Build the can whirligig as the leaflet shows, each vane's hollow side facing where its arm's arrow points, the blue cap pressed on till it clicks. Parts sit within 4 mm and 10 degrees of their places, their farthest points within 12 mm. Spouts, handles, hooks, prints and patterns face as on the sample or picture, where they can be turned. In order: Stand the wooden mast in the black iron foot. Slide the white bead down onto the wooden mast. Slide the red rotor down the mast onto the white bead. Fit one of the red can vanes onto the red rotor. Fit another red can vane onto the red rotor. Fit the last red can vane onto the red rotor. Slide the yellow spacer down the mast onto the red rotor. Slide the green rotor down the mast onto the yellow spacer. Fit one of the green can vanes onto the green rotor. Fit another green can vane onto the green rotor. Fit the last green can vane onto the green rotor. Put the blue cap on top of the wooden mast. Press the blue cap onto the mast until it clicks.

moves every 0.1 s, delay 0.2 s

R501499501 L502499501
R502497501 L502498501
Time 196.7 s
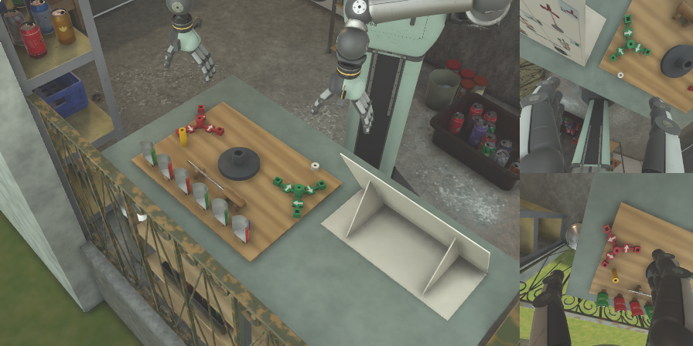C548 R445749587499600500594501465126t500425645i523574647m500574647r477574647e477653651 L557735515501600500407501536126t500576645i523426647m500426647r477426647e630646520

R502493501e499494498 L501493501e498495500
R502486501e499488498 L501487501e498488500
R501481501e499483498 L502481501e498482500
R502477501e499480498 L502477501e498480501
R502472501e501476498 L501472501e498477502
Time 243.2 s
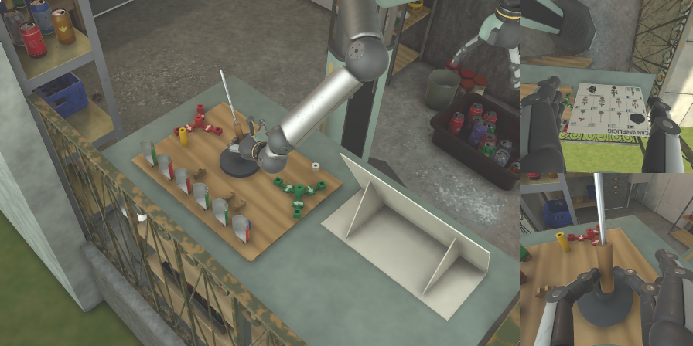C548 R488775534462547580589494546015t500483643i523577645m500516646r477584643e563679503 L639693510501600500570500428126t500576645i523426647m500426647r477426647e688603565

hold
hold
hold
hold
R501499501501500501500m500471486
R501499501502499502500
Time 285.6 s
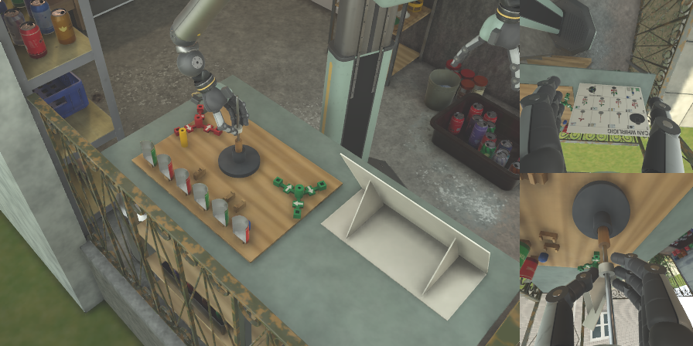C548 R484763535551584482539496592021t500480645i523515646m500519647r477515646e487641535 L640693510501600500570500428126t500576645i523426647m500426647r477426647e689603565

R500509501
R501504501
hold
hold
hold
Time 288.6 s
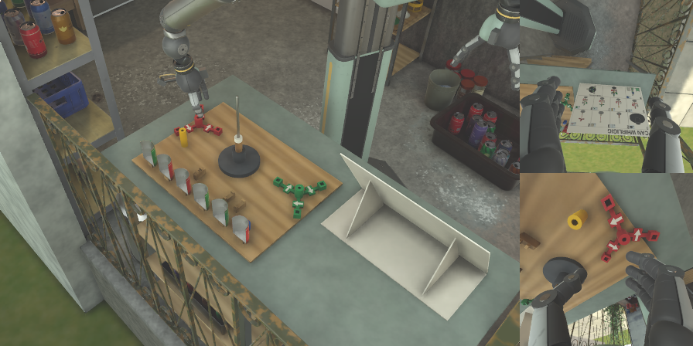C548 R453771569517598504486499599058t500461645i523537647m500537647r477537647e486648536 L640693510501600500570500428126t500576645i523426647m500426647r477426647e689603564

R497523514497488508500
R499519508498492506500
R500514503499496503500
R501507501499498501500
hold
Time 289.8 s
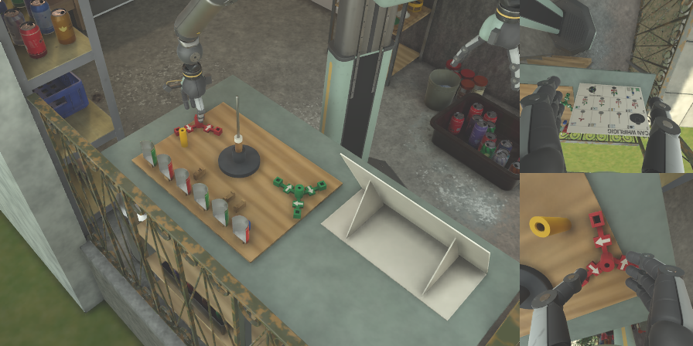C548 R450785577500600500462500593058t500461645i523537647m500537647r477537647e481654543 L640693510501600500570500428126t500576645i523426647m500426647r477426647e688603564

R501512502t500510500i500490500m500490500r500490500
R501513502t500511500i500489500m500489500r500489500
R501512501t500512500i500488500m500488500r500488500
R501509501t500503500i500499500m500499500r500499500
R500505501t500505499i500498499m500497499r500498499
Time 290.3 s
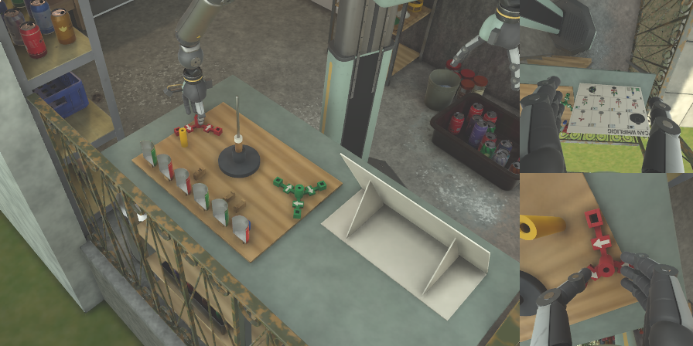C548 R450791578500600500463500593040t500470645i523528647m500527647r477528647e479656547 L640693510501600500570500428126t500576645i523426647m500426647r477426647e688603564

Rt500502500i500498500m500498500r500498500
Rt500505500i500495500m500495500r500495500
Rm500495500
Rt500501500i500499500m500499500r500499500
Rt500505498i500499499m500498499r500499499
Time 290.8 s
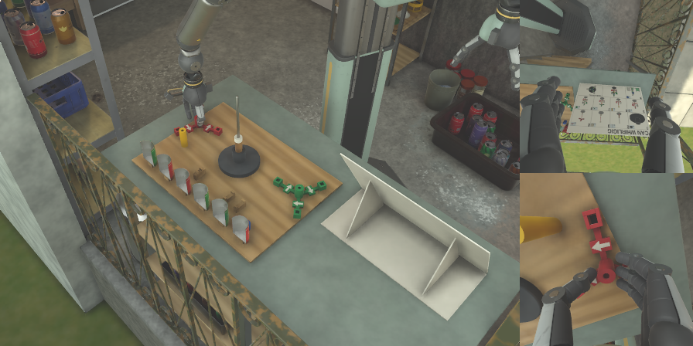C548 R450793578500600500463500593026t500477645i523521647m500521647r477521647e478657549 L640693510501600500570500428126t500576645i523426647m500426647r477426647e688603564

Rt500508497i500497499m500496498r500497499
Rt500509497i500496499m500494498r500496499
Rt500509497i500496499m500493498r500496499
Rm500492498
Rt500507498m500491498r500498500
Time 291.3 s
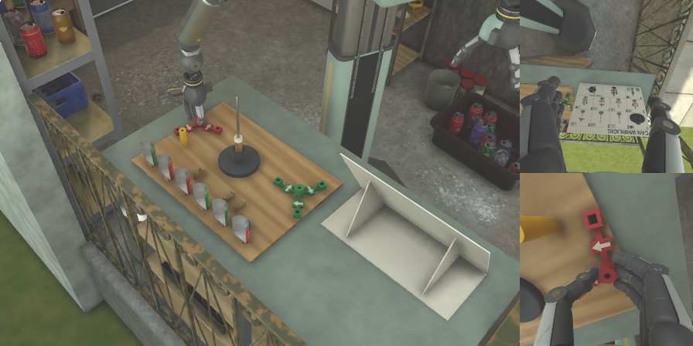C548 R450793578500600500463500593022t500481644i523518646m500521647r477517646e478657549 L640693510501600500570500428126t500576645i523426647m500426647r477426647e688603564

Rt500506498
R501498501t500505499
R501493501
R501485501t500504499m500491498
R503473498500501500500i500500501m500493498r500501500
R506462493500503500500t500504499
R511456487500508500500t500503499m500494498
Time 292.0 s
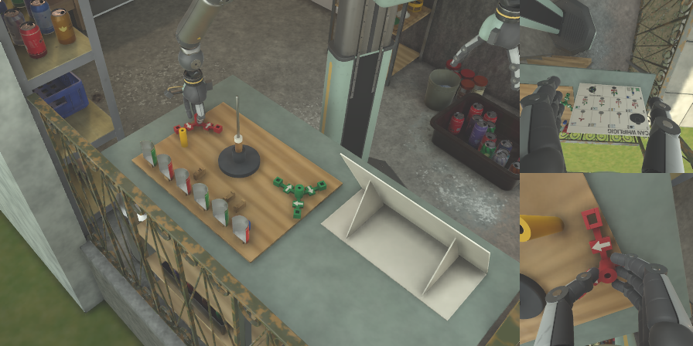C548 R450792578500600500463500593022t500482644i523515645m500521647r477514645e479656547 L640693510501600500570500428126t500576645i523426647m500426647r477426647e688603564

R515454482500513500500t500502499i500501500
R515455481500516500500r500501500
R515453482499517500500t500502500r500501501
R514452483499517500500
R513452485500517500500t500504499m500493498
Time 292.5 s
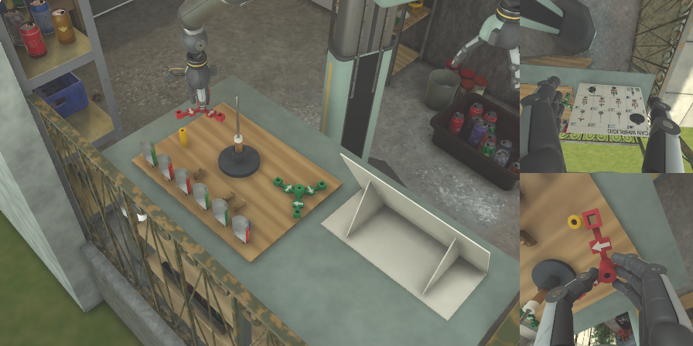C548 R456768570499600501480499598022t500480645i523516646m500520647r477515645e492645528 L640693509501600501570500428126t500576645i523426647m500426647r477426647e688603564

R513452486500517499500
R513452486500517499500t500504499m500495499
R514452485500517500500t500503499
R517454483499516500500
R520458480499515500500
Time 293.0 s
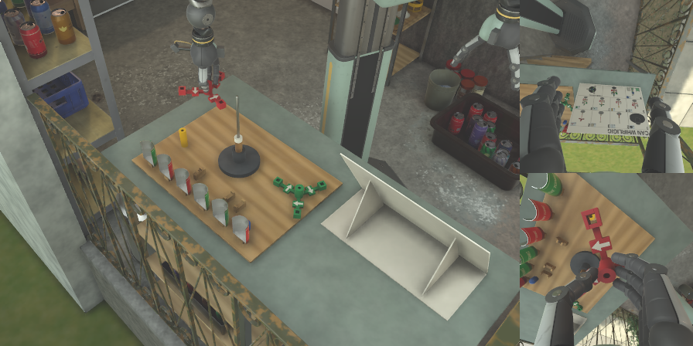C548 R462744561499600500510500599022t500480645i523516646m500520647r477516646e509631517 L640693510501600500570500428126t500576645i523426647m500426647r477426647e688603565

R523462476500514500500t500502500m500495499e543474492
R528472471500508499500i500501501r500501500
R532484468500503499500
R531497469t500502499m500496499
R525508473
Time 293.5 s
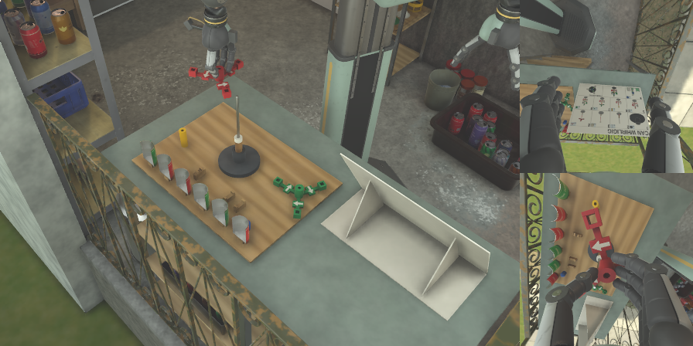C548 R475720547499600500538500592023t500480645i523517646m500520647r477516646e532617511 L640693510501600501570500428126t500576645i523426647m500426647r477426647e688603564

R516512483
R507510494t500502499m500497499
R502505500
hold
Rm500496499
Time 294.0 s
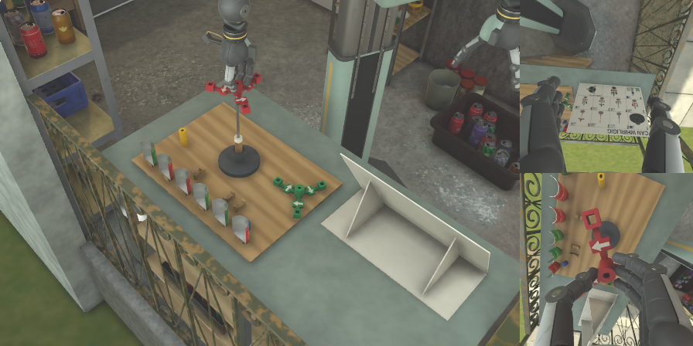C548 R486723535499600501539500592023t500479645i523517647m500520647r477517646e546618508 L640693509501600501570500428126t500576645i523426647m500426647r477426647e688602564

hold
R501499501
Rt500503499
hold
hold
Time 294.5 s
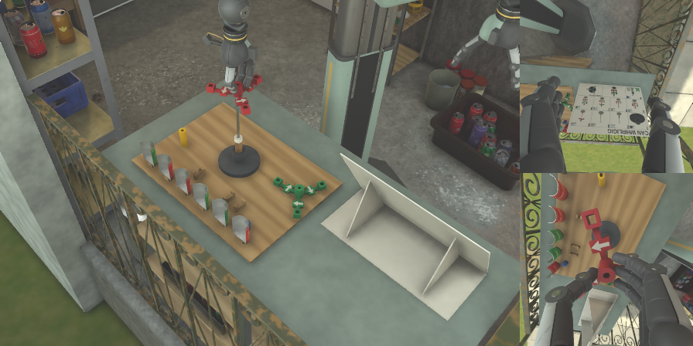C548 R486724535499600500539500592023t500479645i523517647m500520647r477517646e546618507 L640693510501600500570500428126t500576645i523426647m500426647r477426647e688603565

hold
hold
hold
hold
R499500502500500499500
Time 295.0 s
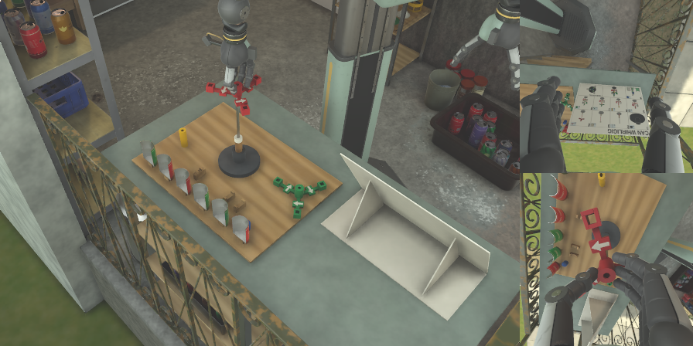C548 R486724535499600500539500592023t500479645i523517647m500520647r477517646e546618507 L640693510501600500570500428126t500576645i523426647m500426647r477426647e688603565

R498501503m500495499
R499503503500500499500
R500505502
R500506501
R501507501
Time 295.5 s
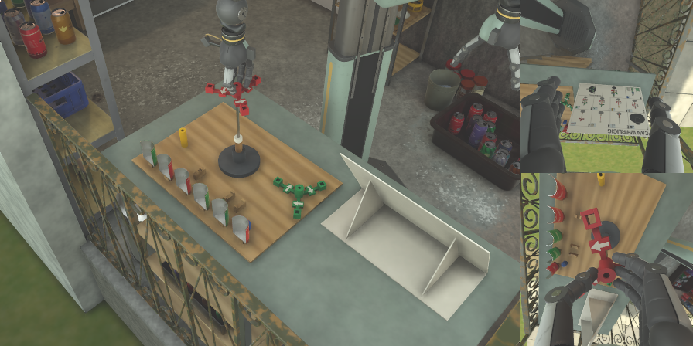C548 R485724535500600500539499592023t500479645i523517647m500520647r477517646e544619507 L640693510501600500570500428126t500576645i523426647m500426647r477426647e688602565

R501511502499500498500
R499516502498500494500m500496499
R498519503495500489500
R497518503493500486500
R497518503493500484500
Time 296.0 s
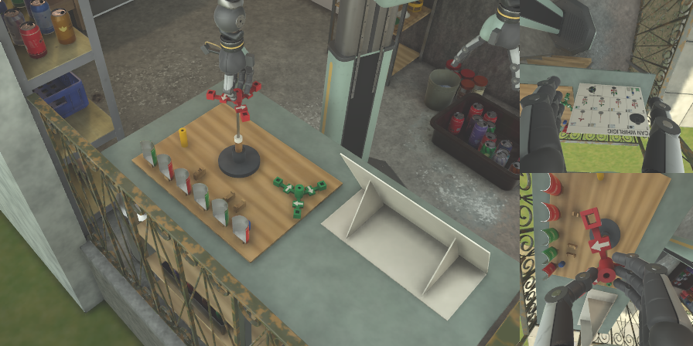C548 R485730535503600500539499592023t500479645i523517647m500520648r477517646e538622507 L640693510501600500570500428126t500576645i523426647m500426647r477426647e688603565

R498519503493500483500e444504526
R498519503493500484500t500502500e443503534
R498519503493500484500
R498520503493500485500e453519533
R499522502494501488500e459520533
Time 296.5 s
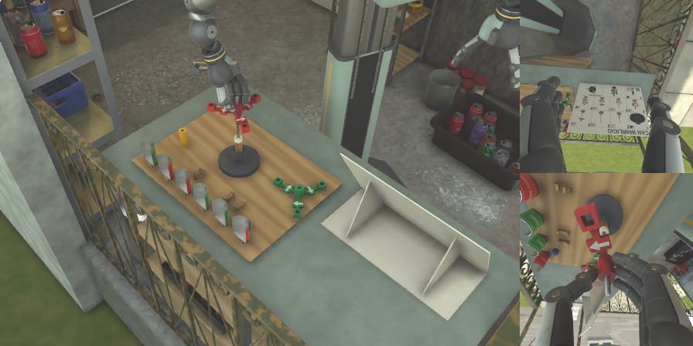C548 R484742535534593487538499592023t500479645i523517647m500520648r477517646e508625520 L639693510501600500570500428126t500576645i523426647m500426647r477426647e688603565

R500526501497501493500m500497499e471519525
R500528501499500497500
R500526501t500502499i500501500
R500523501
R500517501m500497499
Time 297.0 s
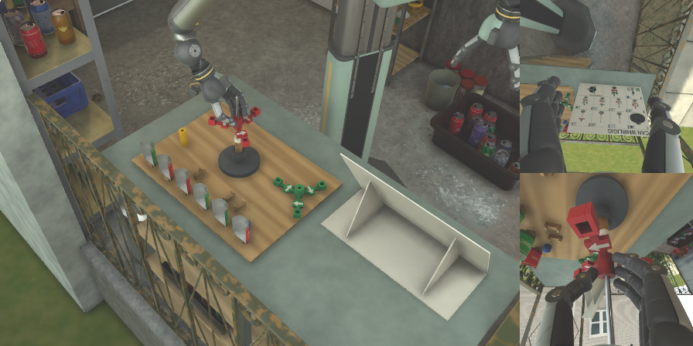C548 R484755536551584480539499592023t500479646i523517647m500519648r477517646e489636535 L639693510501600500570500428126t500576645i523426647m500426647r477426647e689603565

R500510502
R500504502
Ri500499500
Rt500503499m500496498
hold
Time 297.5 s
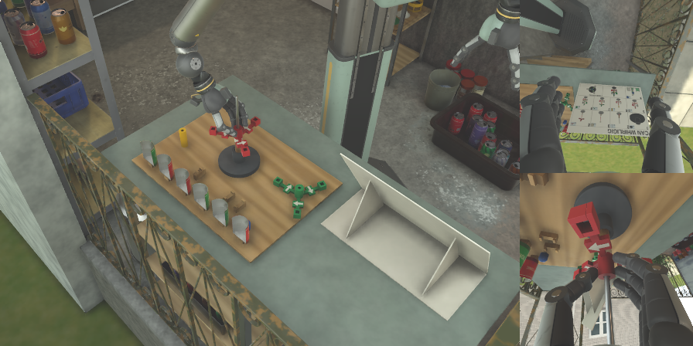C548 R484765536551583480539499592023t500479645i523518647m500520648r477517646e485641538 L640693510501600500570500428126t500576645i523426647m500426647r477426647e689603565

hold
Rm500496499
hold
Rt500503499
hold
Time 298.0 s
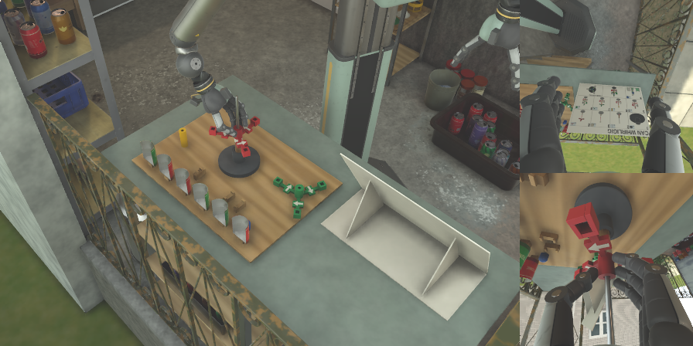C548 R484765536551584480539499592023t500479645i523517647m500520647r477517646e485641538 L640693510501600500570500428126t500576645i523426647m500426647r477426647e688603565

hold
R500499502t500502500m500498500
R500500502t500499500m500499500
Ri500501500m500501500r500501500
R500498502t500499500
Rt500499500i500502500m500501500r500502500
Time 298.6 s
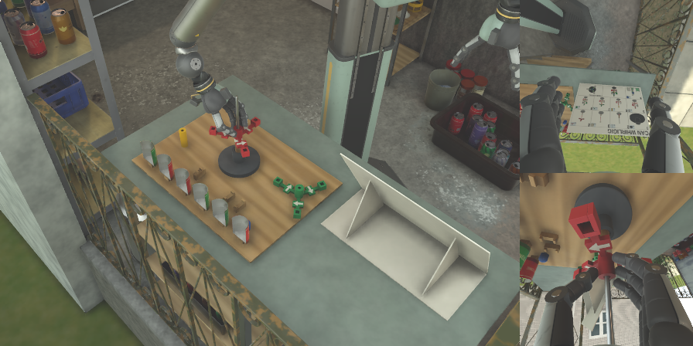C548 R484765536551584480539499592024t500479645i523517647m500520648r477517646e485641538 L640693510501600500570500428126t500576645i523426647m500426647r477426647e688603565

R500498501t500498500i500502500m500502500r500502500
R496496503t500495500i500506500m500505500r500506500
R490493506t500492500i500509500m500507499r500509500
R485491509i500509500m500506499r500509500
R481489510
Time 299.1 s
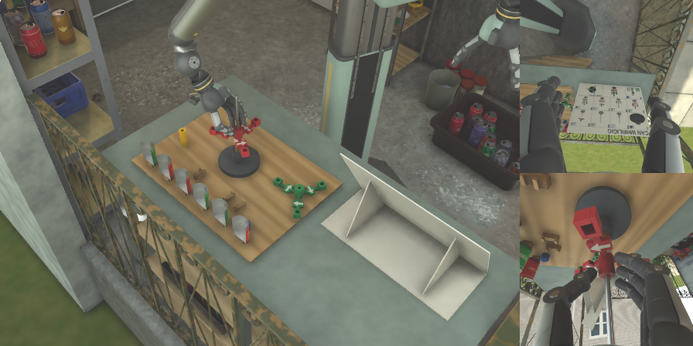C548 R482764536551584480539499592031t500475645i523522647m500524648r477522646e485641538 L640693510501600500570500428126t500576645i523426647m500426647r477426647e688603565

R479488508
R479488503
R479487487500500501500
R481486469500501502500
R486486457502504505500
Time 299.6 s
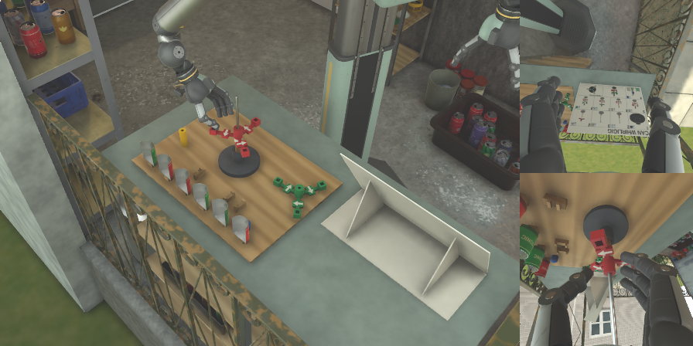C548 R471758539551584480539499592041t500470645i523529647m500529647r477529647e483642541 L640693510501600500570500428126t500576645i523426647m500426647r477426647e688603565

R493487452503506508500
R503489449504507510500
R513494452505508511500
R521498453505508511500
R527501456506507511500
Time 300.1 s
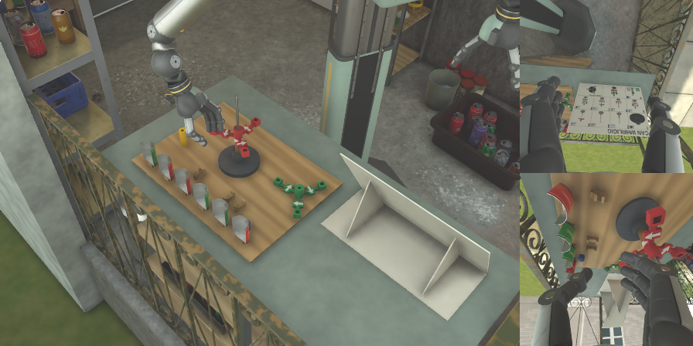C548 R466752513538590481547499588041t500470645i523529647m500529647r477529647e490634534 L640693510501600501570500428126t500576645i523426647m500426647r477426647e689603565

R530505458506507510500
R532508459506508510500
R531511459506508510500
R529513459507507510500
R525515458507507509500
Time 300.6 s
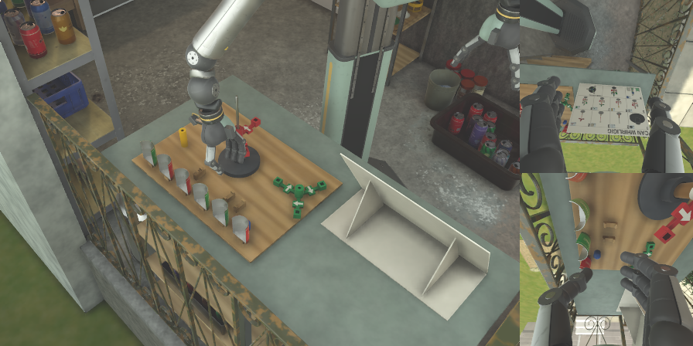C548 R481755489517598487560500580041t500470645i523529647m500529647r477529647e511625518 L640693510501600500570500428126t500576645i523426647m500426647r477426647e688603565

R521518458507507509500e534528476
R514524463506507508500e534542476
R509527471504505506500e525547482
R504523484502503503500e514539490
R501515496e507527495
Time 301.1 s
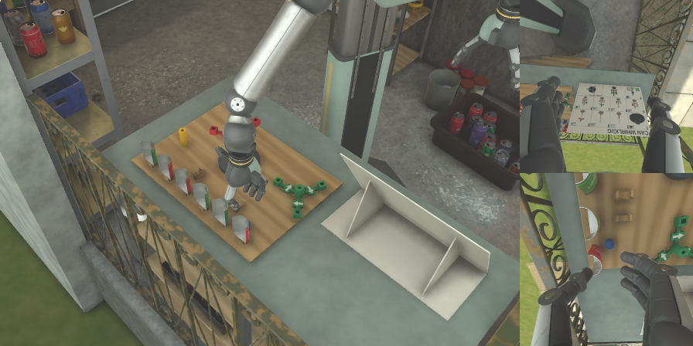C548 R491767466501600499570500572041t500470645i523529647m500529647r477529647e530636505 L640693510501600500570500428126t500576645i523426647m500426647r477426647e688602565

R500507501
hold
hold
hold
hold
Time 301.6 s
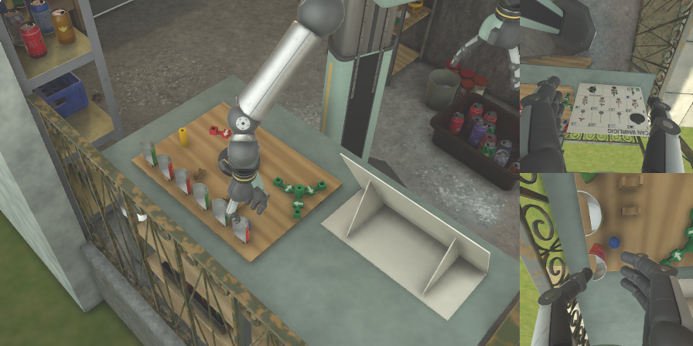C548 R492773463499600500571501571041t500470645i523529647m500529647r477529647e534648502 L640693510501600500570500428126t500576645i523426647m500426647r477426647e689602565

hold
hold
hold
R500504502t500503500i500498500m500498500r500498500e501511499
R501512501t500506500i500495500m500495500r500495500e503521498
R501522501i500495500m500495500e503531500
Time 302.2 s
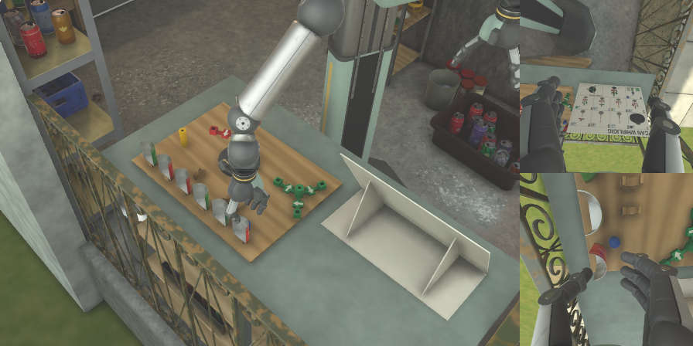C548 R492773463499600500571501571041t500470645i523529647m500529647r477529647e534648502 L640693510501600501570500428126t500576645i523426647m500426647r477426647e688602565

R500527501t500506500i500495500m500495500r500495500e501537501
R500528502t500506500i500495500m500495500r500495500e500535504
R501525503t500506500i500495500m500495500r500495500e498532504
R501517503t500506500i500495500m500495500r500495500e498525504
R501510502t500506500i500495500m500495500r500495500e499517504
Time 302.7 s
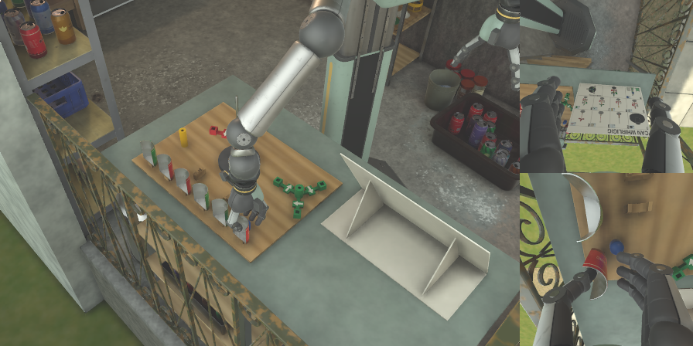C548 R491785463499600500571501571028t500477645i523523647m500522647r477523647e536663502 L640693509501600500570500428126t500576645i523426647m500426647r477426647e688602565

Rt500506499i500495500m500495500r500495500
Rt500506500i500497501m500495500r500495500
Rt500506500i500498502m500495500r500495500
Rt500505500i500499502m500495500r500495500
Rt500506500i500499502m500495500r500495500
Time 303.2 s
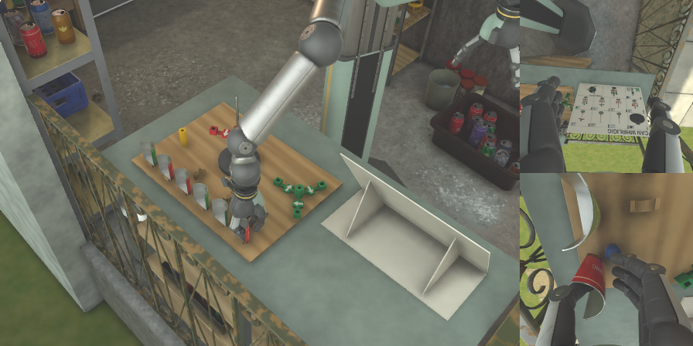C548 R492790463499600500571501571014t500484645i523514645m500516647r477516647e536670503 L640693510501600500570500428126t500576645i523426647m500426647r477426647e688602565

Rt500506500i500500502m500495500r500495500
Ri500500503m500495500r500495500
Rt500500499m500494500r500495500
Rt500500499i500499502m500499499r500496500
Ri500499502m500500499
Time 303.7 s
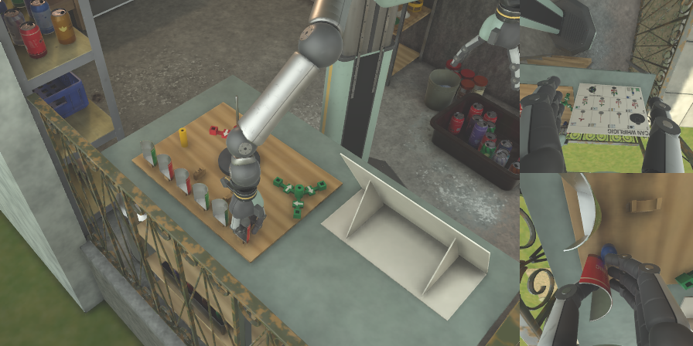C548 R492790463499600500571501571000t500491646i523507644m500509647r477509647e536670503 L640693510501600500570500428126t500576645i523426647m500426647r477426647e688602564

Rt500507498i500504501m500496498r500499499
Rt500510496i500504501m500493498r500498498
Rt500512495i500502500m500491497r500496498
Ri500499499
Ri500498499
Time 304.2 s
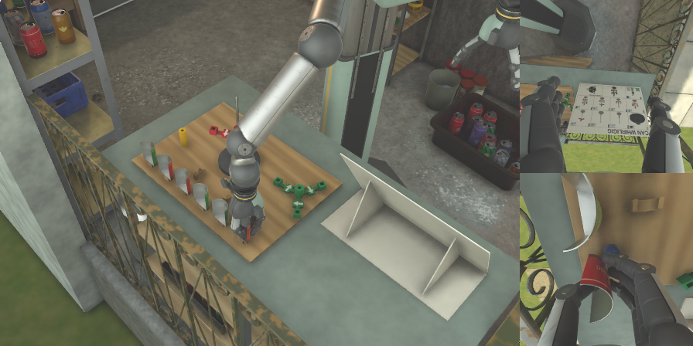C548 R492791463499600500571501571000t500493645i523504645m500509647r477504646e536670503 L640693510501600500570500428126t500576645i523426647m500426647r477426647e688602565

hold
R501494502m500490496
R501488502e504495499
R502481502500501500500e508493497
R503476504500504500500e512491496
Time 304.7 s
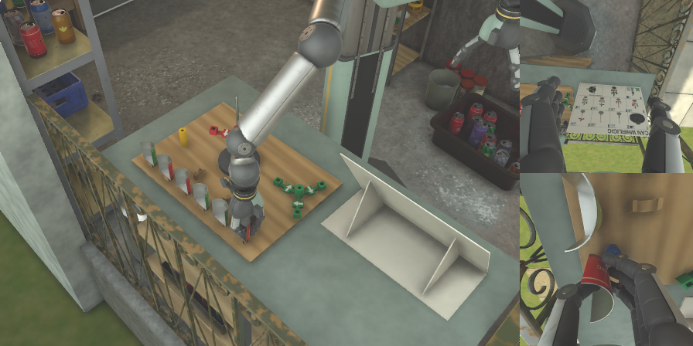C548 R491790463499600500571501571000t500494645i523503644m500509647r477502645e536669503 L640693510501600500570500428126t500576645i523426647m500426647r477426647e688602565

R506470508500509500500e518483495
R509465513500514499500e518474494
R512463519500517499500e519466494
R514464525501518499500
R515466529501518499500t500508496
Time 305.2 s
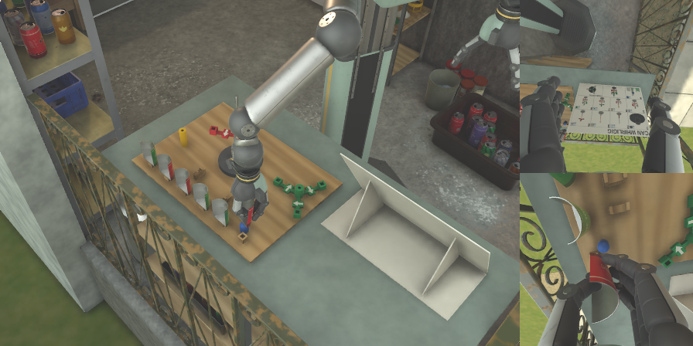C548 R494777466500600499579500561000t500494644i523503644m500509647r477501645e545660500 L640693510501600501570500428126t500576645i523426647m500426647r477426647e689602565

R514468532501519499500
R512470534501519499500
R510472536500518499500
R508474538500518499500
R506476539501518498500
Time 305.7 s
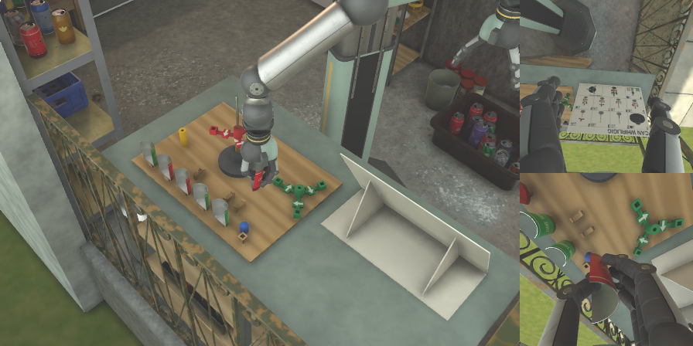C548 R502757484502600500597498526000t500494644i523503644m500509647r477501645e556640500 L640693510501600501570500428126t500576645i523426647m500426647r477426647e688602565

R504478541501519498500
R502480543500519499500
R500483544500518499500
R499486545500518499500
R498490545500518499500
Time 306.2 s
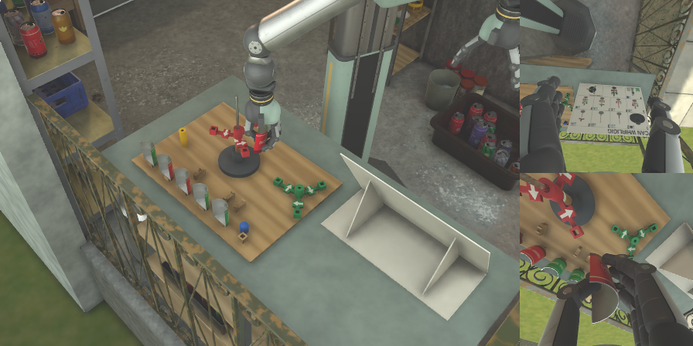C548 R504746505504600498600496491000t500494644i523503644m500509647r477501645e558627503 L640693510501600501570500428126t500576645i523426647m500426647r477426647e688603565

R497493545500519499500
R496498546500519498500
R495503546499518499500
R495510544499518499500
R496516541500518499500
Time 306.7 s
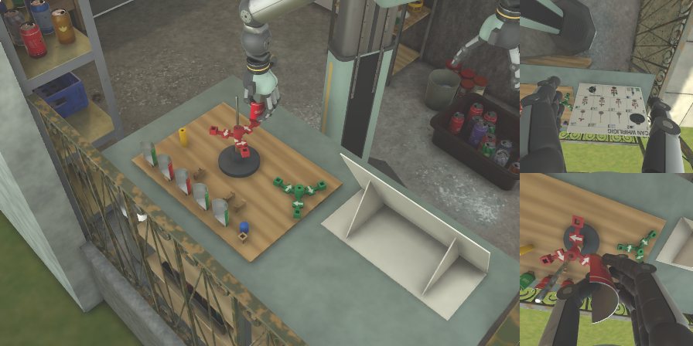C548 R502743530506600496590493457000t500494644i523503644m500509647r477501645e549623505 L640693510501600501570500428126t500576645i523426647m500426647r477426647e688603565

R497523532500517499500
R499527521500514499500
R499522511500508500500
R500514504499503500500t500507497m500488496
R501507501
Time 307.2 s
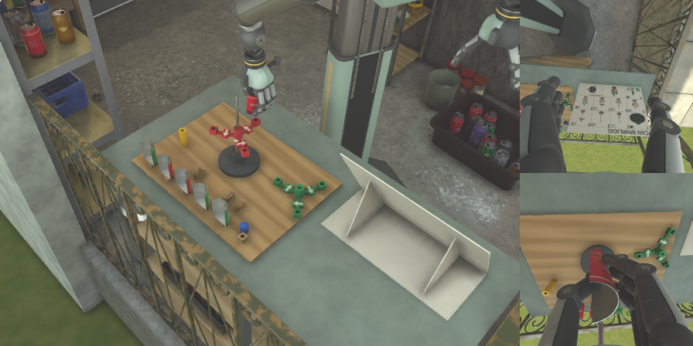C548 R501754546506600493573491432000t500494644i523503644m500509647r477501645e528631507 L639693510501600500570500428126t500576645i523426647m500426647r477426647e688603565

R501501501
hold
hold
hold
hold
hold
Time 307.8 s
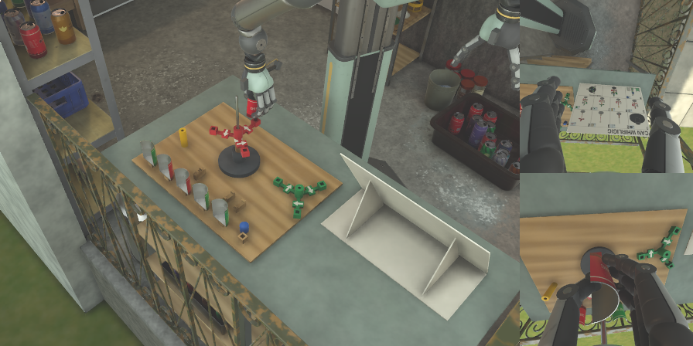C548 R501757547506600493572491432000t500494645i523503644m500509648r477501645e525634507 L640693510501600500570500428126t500576645i523426647m500426647r477426647e688603565

hold
R501500502500499499500
R500501503499497498500
R499502503498494497500
R499502504497492496500
R499503503497494496500m500488494
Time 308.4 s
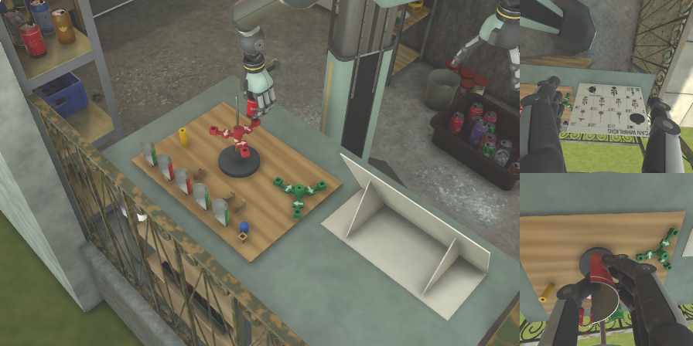C548 R501757547508599492574489433000t500494645i523503644m500509648r477501645e524635508 L640693510501600500570500428126t500576645i523426647m500426647r477426647e688603565

R499504503498496498500
R501503502
R502503502499500501500
R503504503496500501500
R502505505494500500500
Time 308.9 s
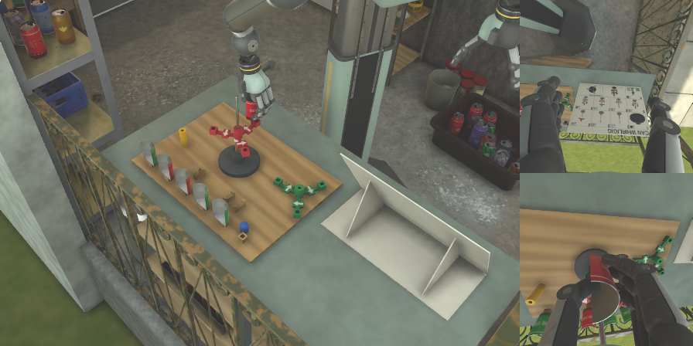C548 R500760547513599489579483441000t500494645i523503644m500509647r477501645e517637510 L639693510501600500570500428126t500576645i523426647m500426647r477426647e688603565

R500505505492500495500
R498506504491499491500
R497506503491499489500
R497506501491499488500t500505499i500497499m500487495
R498508500492499491500
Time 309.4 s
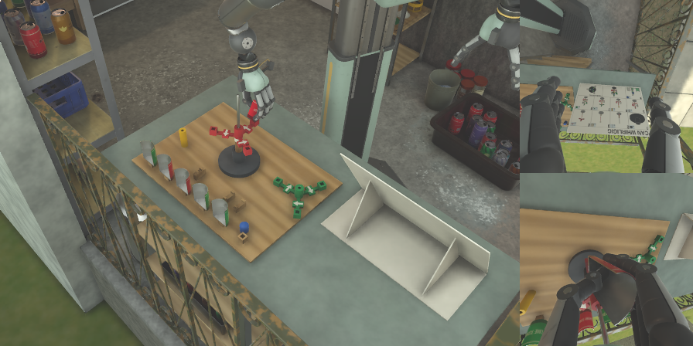C548 R501762549521595477577470444000t500496644i523505645m500510648r477501645e505641517 L640693510501600500570500428126t500576645i523426647m500426647r477426647e688603564

R498510498495499494500t500507497i500498500m500489497
R499513497
R500515497
R500512498499500499500
R499509500
